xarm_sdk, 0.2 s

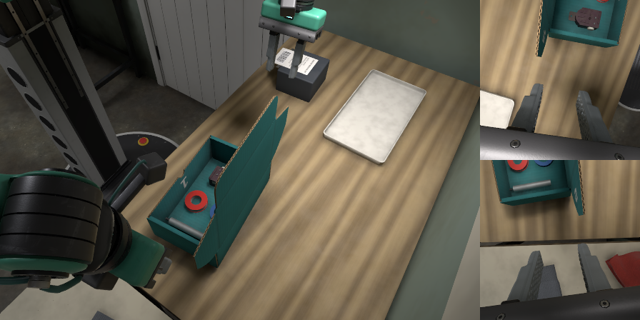R 624 -329 1037, -1 27 -96, 100 8 1, 41. L 593 118 1037, 2 -27 -96, -100 -7 0, 39. Base. Camera 828 -412 1502, -32 50 -81, 85 53 -1
right.set_servo_cartesian([623.7, -328.6, 1036.8, 179.3, -15.5, 95.0])
right.set_gripper_position(317)
left.set_servo_cartesian([593.3, 118.0, 1037.4, 179.9, -15.5, -86.1])
left.set_gripper_position(304)
base.move(0.0, 0.0, 0.0)

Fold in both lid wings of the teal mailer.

right.set_servo_cartesian([639.3, -300.7, 1029.3, 180.1, -15.4, 95.0])
left.set_servo_cartesian([612.9, 92.3, 1030.1, 179.0, -15.4, -85.6])
base.move(0.0, -0.1, 0.0)
